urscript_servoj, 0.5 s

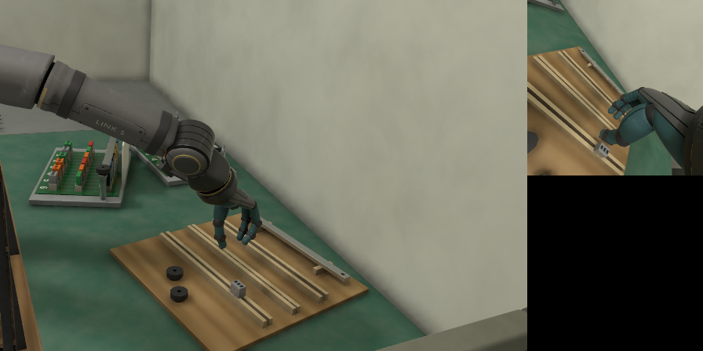R joints 52 46 33 74 4 38 -48, 581 -223 104, 0 0 -100, 98 20 0, 29, tips 13 18 104, 20 60 106, 5 60 105. Torso joints 502. Base. Camera 192 -976 590, 46 80 -39, 88 -46 11
servoj([0.9160, 0.8014, 0.5772, 1.2962, 0.0727, 0.6552, -0.8404])
rq_move(163)
set_thumb([0.013, 0.018, 0.104])
set_index([0.020, 0.060, 0.106])
set_middle([0.005, 0.060, 0.105])
set_torso([0.502])
set_base([0.000, 0.000, 0.0000])

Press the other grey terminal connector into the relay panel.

servoj([0.9610, 0.9603, 0.5767, 1.1660, 0.0645, 0.6833, -0.9654])
rq_move(162)
set_index([0.021, 0.061, 0.106])
set_base([0.000, 0.000, 0.0001])
